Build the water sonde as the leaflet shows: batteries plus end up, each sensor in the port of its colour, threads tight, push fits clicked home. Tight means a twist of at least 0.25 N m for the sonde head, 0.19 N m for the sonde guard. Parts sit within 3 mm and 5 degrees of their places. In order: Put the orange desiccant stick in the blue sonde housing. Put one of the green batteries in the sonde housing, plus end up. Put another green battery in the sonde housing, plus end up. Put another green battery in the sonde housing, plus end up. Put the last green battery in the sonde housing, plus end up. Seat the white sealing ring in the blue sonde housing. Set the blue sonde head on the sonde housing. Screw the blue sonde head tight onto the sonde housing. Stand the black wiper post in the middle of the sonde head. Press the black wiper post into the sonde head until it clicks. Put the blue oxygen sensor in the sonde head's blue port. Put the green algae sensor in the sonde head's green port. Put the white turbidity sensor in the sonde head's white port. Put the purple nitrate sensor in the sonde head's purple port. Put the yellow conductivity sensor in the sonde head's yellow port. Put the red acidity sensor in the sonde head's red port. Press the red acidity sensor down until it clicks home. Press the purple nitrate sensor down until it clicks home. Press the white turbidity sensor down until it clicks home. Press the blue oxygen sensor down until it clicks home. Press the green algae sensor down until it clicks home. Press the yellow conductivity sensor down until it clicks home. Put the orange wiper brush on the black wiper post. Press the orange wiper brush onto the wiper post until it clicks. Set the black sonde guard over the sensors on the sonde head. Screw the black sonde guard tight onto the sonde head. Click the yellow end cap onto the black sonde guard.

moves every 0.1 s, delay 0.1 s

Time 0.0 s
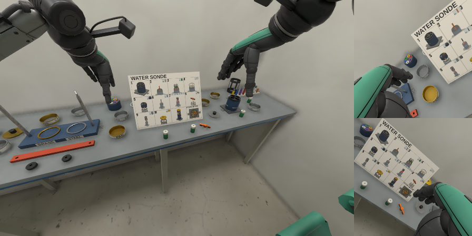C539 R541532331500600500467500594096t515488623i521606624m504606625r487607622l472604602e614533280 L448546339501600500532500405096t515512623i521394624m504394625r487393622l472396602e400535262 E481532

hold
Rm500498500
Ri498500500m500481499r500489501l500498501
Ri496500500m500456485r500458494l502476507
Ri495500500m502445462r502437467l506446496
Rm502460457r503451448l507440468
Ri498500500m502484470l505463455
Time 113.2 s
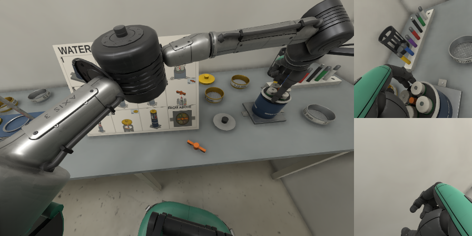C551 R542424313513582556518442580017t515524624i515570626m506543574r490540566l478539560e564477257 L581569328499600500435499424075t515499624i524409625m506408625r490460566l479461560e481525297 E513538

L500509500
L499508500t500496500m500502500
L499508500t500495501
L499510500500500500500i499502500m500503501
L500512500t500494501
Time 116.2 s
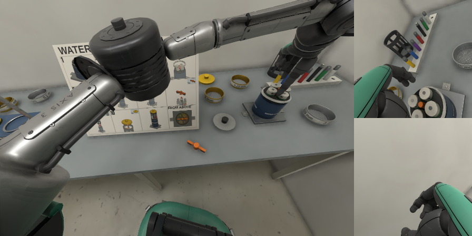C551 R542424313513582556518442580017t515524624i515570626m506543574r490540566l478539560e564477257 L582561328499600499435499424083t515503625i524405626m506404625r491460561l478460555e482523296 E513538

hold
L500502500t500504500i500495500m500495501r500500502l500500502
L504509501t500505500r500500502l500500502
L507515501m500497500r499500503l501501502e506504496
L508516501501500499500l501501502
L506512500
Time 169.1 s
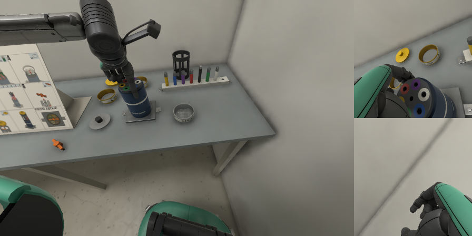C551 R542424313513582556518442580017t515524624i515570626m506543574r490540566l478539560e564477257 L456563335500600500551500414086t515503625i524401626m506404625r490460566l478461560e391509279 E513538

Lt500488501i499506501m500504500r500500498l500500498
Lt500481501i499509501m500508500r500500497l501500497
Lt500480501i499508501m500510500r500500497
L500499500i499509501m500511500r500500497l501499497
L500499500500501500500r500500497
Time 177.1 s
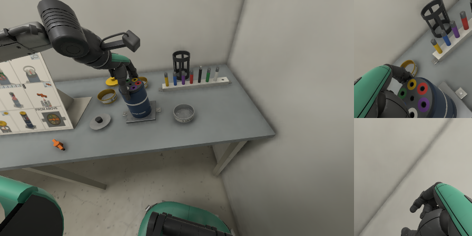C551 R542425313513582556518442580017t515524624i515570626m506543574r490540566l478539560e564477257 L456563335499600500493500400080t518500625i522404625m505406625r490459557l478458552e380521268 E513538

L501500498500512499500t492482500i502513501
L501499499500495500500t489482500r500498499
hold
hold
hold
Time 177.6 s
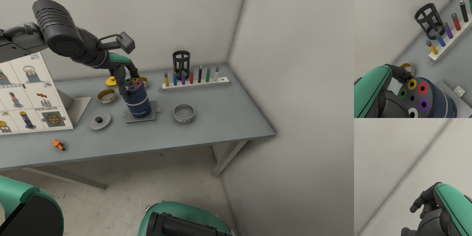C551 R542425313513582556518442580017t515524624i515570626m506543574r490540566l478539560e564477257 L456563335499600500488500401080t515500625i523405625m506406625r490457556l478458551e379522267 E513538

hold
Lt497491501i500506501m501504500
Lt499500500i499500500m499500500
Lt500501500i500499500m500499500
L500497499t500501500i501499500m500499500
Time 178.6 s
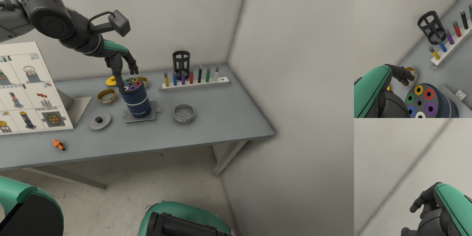C551 R542425313513582556518442580017t515524624i515570626m506543574r490540566l478539560e564477257 L458554336500600500486500401092t515506624i523398625m506400625r490457557l478459551e381519269 E513538

L544487528t500495501i500505501m500504500r500502508l501502507e535469534
L547496530500501500500t500488501i500508500m500511500
L547500530t500484501i500508499m500512500
L547503530t500488500i500506499m500512500
L547504530501501500500t500489500i501508499m500512500
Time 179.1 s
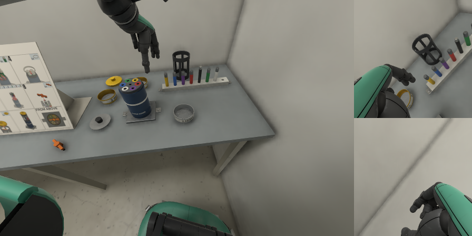C551 R542425313513582556518442580017t515524624i515570626m506543574r490540566l478539560e564477257 L479547349499600499484499401079t515499624i523406626m506404625r490460566l479461560e399506286 E513538

L547507530t500487500i501512500m500512500e548492525
L547509530t500487500i500511500m500512500
L546511530501501499500t500490500i500512500m500512500
L545513529t500491500i500512500m500512500
L543516529t500491500i500512500m500512500
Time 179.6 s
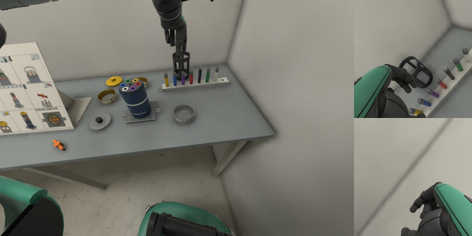C551 R542425313513582556518442580017t515524624i515570626m506543574r490540566l478539560e564477258 L503551364499600499483499401044t515481624i524421626m506423625r490460566l479461560e423504299 E513538

L540520526t501500500i500501500m500501500
L531522520501501500500t501493498i499504499m500504499r500500498l500499499
L519521513t500497500i500505500m500503500r500500499l500499500e523511504
L508514507t500496499i500503499m500503499e511506502
Lt501491498i500505499m500505498r500499498l500500498e502502500
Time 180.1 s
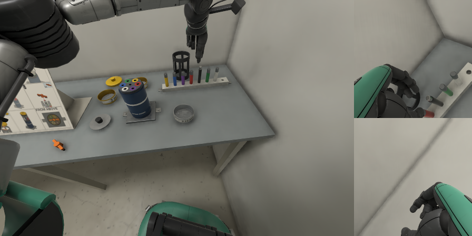C551 R542425313513582556519442580017t515524624i515570626m506543574r490540566l478539560e564477257 L521560375499600499481499402024t515472624i523433625m506434625r490460565l479461559e444510304 E513538

Lt500501500i500500501m501500500r500500501l500501500
Lt500496499i500503500m500502500r500499500l500500499
Lt499504502i500500501m500498502r500500502l501500501
Lt500498500i500502499m500501500r500500501
Lt499503501i500499500m500499500
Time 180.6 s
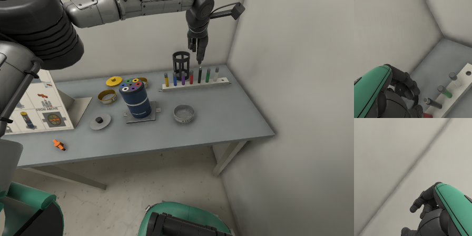C551 R542425313513582556518442580017t515524624i515570626m506543574r490540566l478539560e564477258 L521562376500600500481500402018t515469624i524436625m506436625r490459566l479461559e445511304 E513538

L500500501m500499500
hold
L500500500
Lt500501500
hold
L502506499
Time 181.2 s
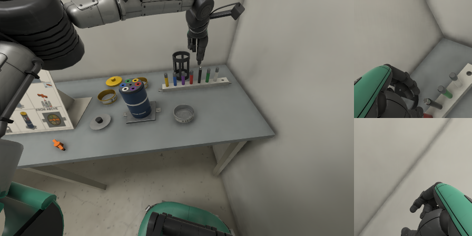C551 R542425313513582556518442580017t515524624i515570626m506543574r490540566l478539560e564477258 L521562376500600500482499402021t515471624i524435625m506435625r490460566l479461559e445511304 E513538

L506517499501500500500
L508526498
L505529499
L502522500t500495500i500504500m500505500
L499511500500499500500
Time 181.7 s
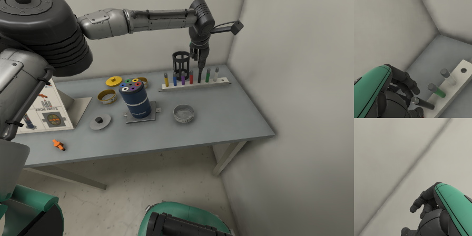C551 R542425313513582556518442580017t515524624i515570626m506543574r490540566l478539560e564477258 L524572376500600500482500402021t515471624i524435625m506435625r490460566l479461559e447515305 E513538

Li500504500m500505500
Lt500496500i500504500m500505500
Lt500496500i500504500m500505500
L500500500500501500500t500496500i500505500m500505500
Lt500501500i500505500m500500499
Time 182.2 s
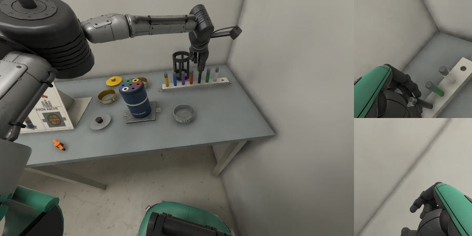C551 R542425313513582556518442580017t515524624i515570626m506543574r490540566l478539560e564477258 L523574376500600500482500402008t515466625i524443625m506443626r490460566l479461559e447516306 E513538

Lt500498499i500502500m500502499
Lt501491497i499502499m500504498r500500499
Lt501485496i499503498m500507498r500500497l500500497
L500498499t501486496i499505498
L500486498r500500497e498490497
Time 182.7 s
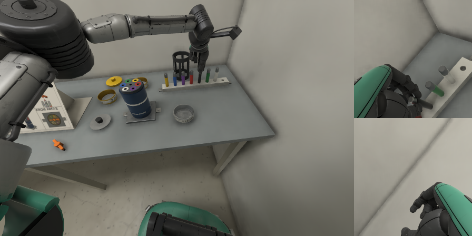C551 R542425313513582556518442580017t515524624i515570626m506543574r490540566l478539560e564477258 L523574376500600500482500402006t515464624i524443625m506443626r490460564l479461558e447516306 E513538

L499471495m499507497r500500497l501499498
L495460485500498499500m499508496l501499498
L490457474500497500500i498506497r500500497l500499498
L484461465500497500500t501487495i498507497l500500498e473474490
L480465460500496500500t501485495m500508496r500499497l500500498e470475488
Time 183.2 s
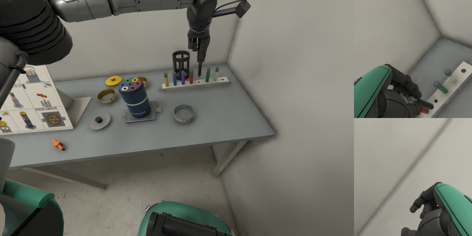C551 R542425313513582556518442580017t515524624i515570626m506543574r490540566l478539560e564477257 L521558369500600501484501401005t515464624i524444625m506444625r490460560l479460554e442508303 E513538

L475471459499495500500t501484494i498508497m500509496l500499498e466478486
L471473459499495500500r500499498l500499498
L467475462499495500500r500499498
L463479463499495501500l500499499
L459480467499495501500e461493480
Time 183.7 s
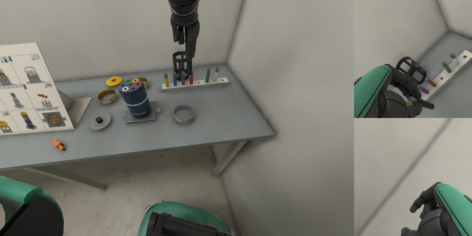C551 R542425313513582556518442580017t515524624i515570626m506543574r490540566l478539560e564477258 L507544349501600501492501400005t515463624i524444625m506443626r490458557l478459552e424499297 E513538

L455482470499495501500r499499499e460495477
L452484475499494500500
L450485479499494500500
L447487484499494500500
L446490488499495501500
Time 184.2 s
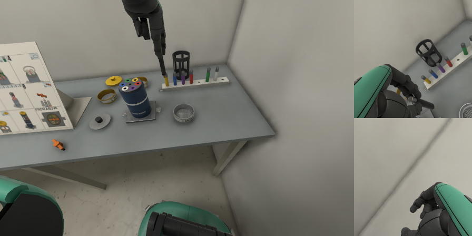C551 R542424313513582556518442580017t515524624i515570626m506543574r490540566l478539560e564477257 L483536336501600501502501400005t515463624i524444625m506443626r490458556l478458551e404498285 E513538

L446494493499495501500e465518474
L448498497499495501500e469519475
L459504501
L473509502500498501500
L487509502t500489497i499505499m499507497r500499500
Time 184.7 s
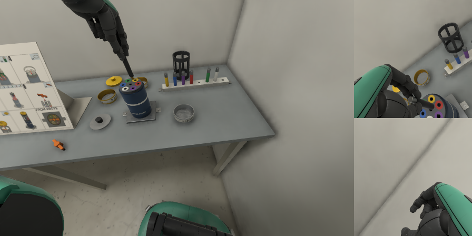C551 R542425313513582556518442580017t515524624i515570626m506543574r490540566l478539560e564477257 L459535334501600501509500400005t515463624i524444625m506443626r490458556l478458551e387508274 E513538

L496504501500499500500
Li499506498
hold
hold
hold
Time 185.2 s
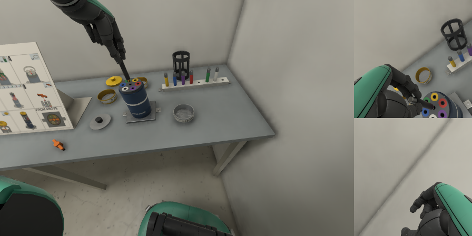C551 R542425313513582556518442580017t515524624i515570626m506543574r490540566l478539560e564477257 L457537335500600501510501401005t515464624i524444625m505444626r490457556l478458551e385510272 E513538

L501500499500500501500
L502502499501500502500
L503503499501500502500
L501504500
L500503500
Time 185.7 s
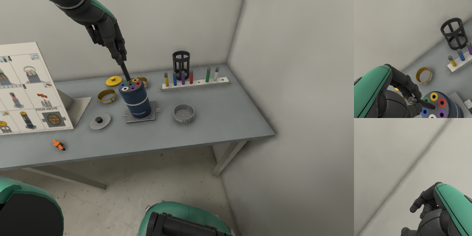C551 R542425313513582556518442580017t515524624i515570626m506543574r490540566l478539560e564477257 L458538334498600501510502401005t515464624i524444625m505444626r490457556l478458551e385510273 E513538

L499503501
L499502501t499489496
L499502500
L500502499
L500504499
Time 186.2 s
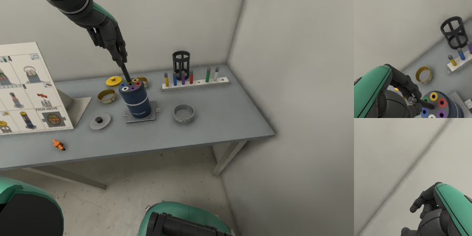C551 R542425313513582556518442580017t515524624i515570626m506543574r490540566l478539560e564477257 L457539335498600501510502401005t515464624i524444625m505444626r490457556l478458551e385510273 E513538

L500505500
L500506500
hold
hold
hold
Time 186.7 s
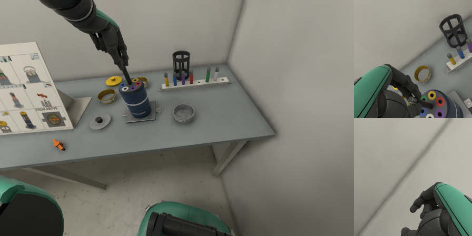C551 R542425313513582556518442580017t515524624i515570626m506543574r490540566l478539560e564477257 L457541335498600501510502401005t515464624i524444625m505444626r490457556l478458551e385511273 E513538

hold
hold
L500499499
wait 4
Lt500492498i499504499m500504498
L501500500500499500500t500498499i500501499m500501499
Lt500501500i500499500m500499500
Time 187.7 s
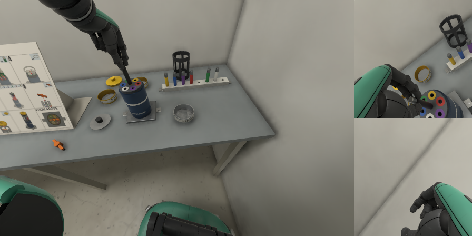C551 R542425313513582556518442580017t515524624i515570626m506543574r490540566l478539560e564477257 L457541334498600501510502401005t515464624i524444625m505444626r490457556l478458551e385511272 E513538

L500499500500500500500t500501500i500499500m500499500
Lt500502500i500498500m500498500
L500498499t500502500i500497500m500498500
L500495499t500503500i500496500m500496500
L500492499t500502500r500501502l500501501
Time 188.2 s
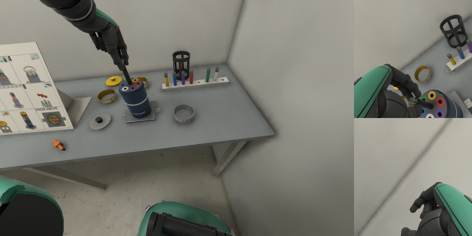C551 R542425313513582556518442580017t515524624i515570626m506543574r490540566l478539560e564477257 L458541334498600501511502401011t514467624i524441625m505441626r490457556l478458551e385511273 E513538

L500490500r500502503l500502503
L500488500m501499500r500503504l501502506
L500488500r500501506l500501504
L500489500t501496500i500503500m501504500r500501507l501501505
L500493500t501495500i500505500m500506500
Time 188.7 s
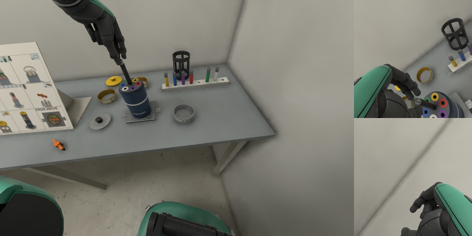C551 R542425313513582556518442580017t515524624i515570626m506543574r490540566l478539560e564477257 L457536334498600502511502401016t514469624i524438625m506438626r490460561l478460556e386510273 E513538

L500496500t500495500i500505500m500506500
L500498499t500495500i500505500m500506499
L500498499t500496500i500505500m500506499
L500498500t500495500i500506500m500505500
L500498500t500495500
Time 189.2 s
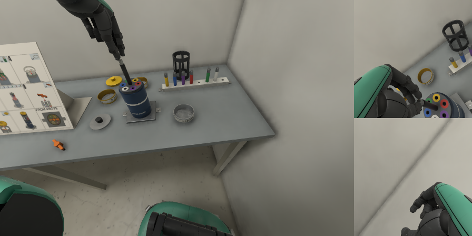C551 R542425313513582556518442580017t515524624i515570626m506543574r490540566l478539560e564477257 L458534334498600501511502401001t515462624i524445626m506447625r490460566l479461559e386509273 E513538

Lt500496499i499503499m500502499
Lt501489496i498506498m499506497r500499498l500500499
L500499500t501489496r500500497l501500497
Lt500496499i499502499m500502499r500500497
Lr500500497l501500497
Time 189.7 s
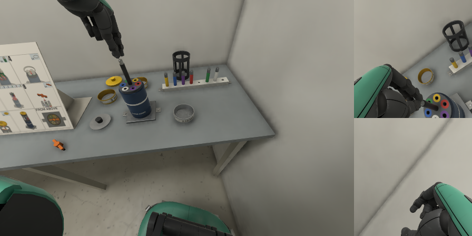C551 R542425313513582556518442580017t515524624i515570626m506543574r490540566l478539560e564477257 L458533334498600501511502401000t515458624i524450625m506450625r490460563l479461557e386509273 E513538

L500503501499500499500r500500497
L499506503498500499500r500499498l500499499
L499509502l500499499e498501498
L500510501e498501498
L500511500e497503498
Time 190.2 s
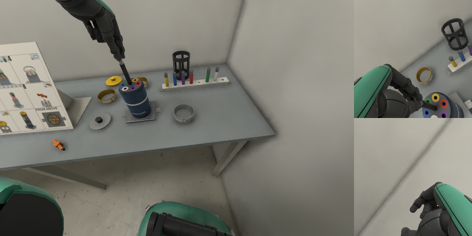C551 R542425313513582556518442580017t515524624i515570626m506543574r490540566l478539560e564477257 L457536335499600500511500401000t515458624i523449625m506450624r490459561l479460555e386509273 E513538

L500514499t501492498i499504499m500503500
L500514500t502484494i498508497m499505498
L500513500t503478491i497511496m499508497r500499498l500499499
Lr500499497l500499498
Lt503479491
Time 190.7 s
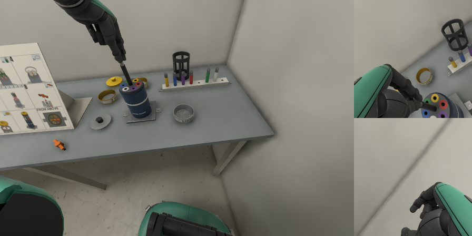C551 R542425313513582556519442579017t515524624i515570626m506543574r490540566l478539560e564478258 L457537336499600501511501401000t515457624i523451625m506451623r490459560l479459554e385510273 E513538

L500510500t503482492i498508496m499507497r500499498l500499498
L500498501
L503485504499501500500t503481491l500500499
L516485517500504499500t503480491i498509496m500508496r499499499
L530494530500507499500t503481492m500508496e524483521
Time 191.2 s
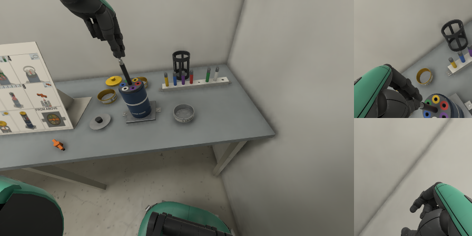C551 R542425313513582556518442580017t515524624i515570626m506543574r490540566l478539560e564477257 L458533336499600500510500400000t515456623i523450625m505451624r490458557l478458552e387508273 E513538

L537511537500508500500t502489495i499504498m500502498r500501501l501501501e529486526
L538521539500507500500t500504499i500493500m500492500r500502504l501503503e531491527
L536528538501507500500t500515501i502485501m501485501r500502508l500501504e530497526
L535531537501507500500t500516501i501487500m501486501r500501505l500501507
L533534535501508500500i500491500m500491501r500500502
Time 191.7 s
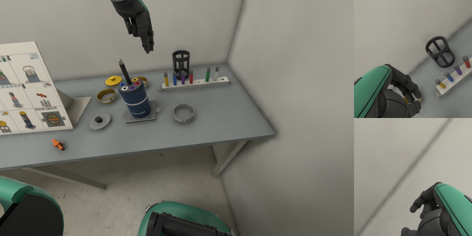C551 R542424313513582556519442580017t515524624i515570626m506543574r490540566l478539560e564477257 L476541354499600499497499400009t515464624i525440626m506440624r490459562l478460555e400502285 E513538

L533536534501507499500r500500502
L531538532501506499500
L527539528501506499500r500500502e529512520
L520537521501505500500
L512530513
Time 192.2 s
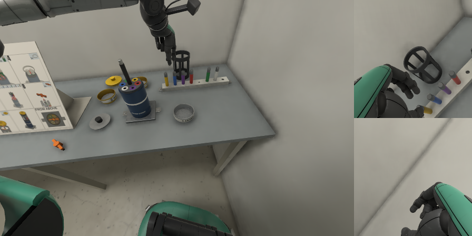C551 R542424313513582556518442580017t515524624i515570626m506543574r490540566l478539560e564477257 L492559370499600499485499401023t515472624i524435625m506435625r490459565l478461560e416508297 E513538

L505519505
L502507502
hold
hold
L499508499
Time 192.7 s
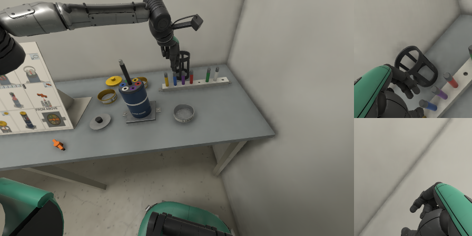C551 R542425313513582556518442580017t515524624i515570626m506543574r490540566l478539560e564477257 L494566373499600500484500401023t515472624i524435625m506435625r490459566l478461560e420511300 E513538

L499517500500500499500
L499521500
L499518500t500498500i500503500m500502500
L500511500t500496500i500505500m500504500
Lm500504500
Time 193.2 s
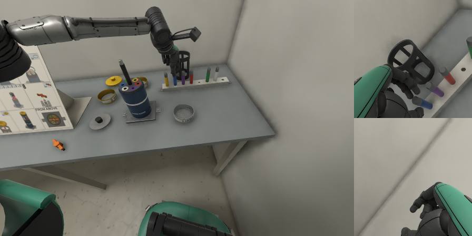C551 R542425313513582556518442580017t515524624i515570626m506543574r490540566l478539560e564477257 L494574373500600500484500401020t515471624i524436625m506436625r490459566l478461560e419514300 E513538

Lt500497500i500505500m500504500
Lt500497500i500505500m500504500
Lt500497500i500505500m500504500
Lt500497500i500505500m500504500
Lt500501500i500506500m500499500
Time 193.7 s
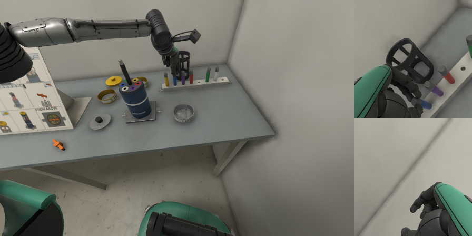C551 R542425313513582556518442580017t515524624i515570626m506543574r490540566l478539560e564477257 L494574373500600500484500401010t515467624i524444626m506441625r490459566l478461560e419514301 E513538

Lt500499500i499502500m500501500
Lt500492498i499502498m500504498l501500499
Lt501486496i498504498m500506498r500500497l501500497
Lt501489497i499504498m500505498
Lt501489496i499505498r500500497l501500497
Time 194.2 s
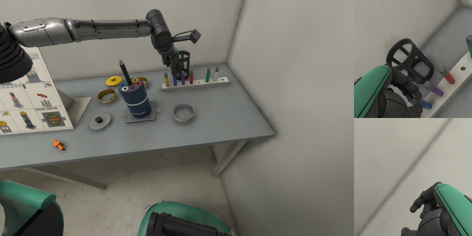C551 R542425313513582556518442580017t515524624i515570626m506543574r490540566l478539560e564477257 L494574373500600500484500401007t515465624i524445625m506442625r490459564l479461558e419514301 E513538

Lm500506497r500500497l501500497
hold
Lr500500497l500500498
Lr500499497l500500498
hold
